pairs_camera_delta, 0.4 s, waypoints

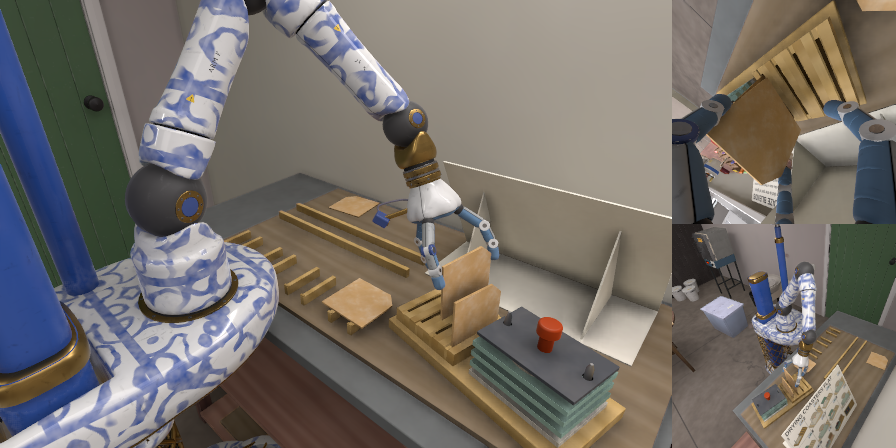R 199 71 737, 34 94 9, 53 -27 80, 115, tips 0 -71 146, 49 28 147, -59 35 146. Base. Camera 1360, -4 -88 -47

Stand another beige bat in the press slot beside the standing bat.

position x=+2 y=+15 z=+5 rotation rx=-0.4 ry=+0.3 rz=-0.5 grip=-19 thumb thumb_x=+0 thumb_y=+9 thumb_z=+2 index index_x=-5 index_y=-3 index_z=+0 middle middle_x=+10 middle_y=-10 middle_z=+1 | base forward=+0 left=+0 turn_left=+0.0
